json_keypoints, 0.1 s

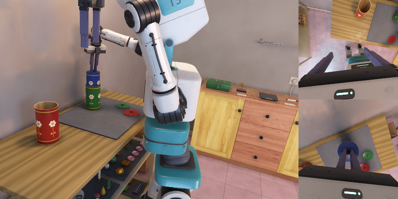R 532 -541 287, 12 -12 -99, -76 -65 -1, 16. L 360 97 554, 0 0 -100, 0 -100 0, 128. Base. Camera 98 969 676, 3 -94 -35, -99 -6 9
{"right": {"points": [518.7, -526.3, 405.0, 546.0, -529.0, 286.8, 518.9, -552.1, 286.4]}, "left": {"points": [359.8, 97.4, 674.4, 359.8, 23.3, 554.5, 359.7, 171.3, 554.3]}, "base": [0.0, 0.0, 0.000]}

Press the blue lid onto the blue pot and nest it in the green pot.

{"right": {"points": [518.8, -526.7, 362.0, 540.2, -534.0, 243.8, 524.8, -547.2, 243.5]}, "left": {"points": [359.5, 97.8, 674.4, 359.6, 23.6, 554.5, 359.5, 171.6, 554.3]}}
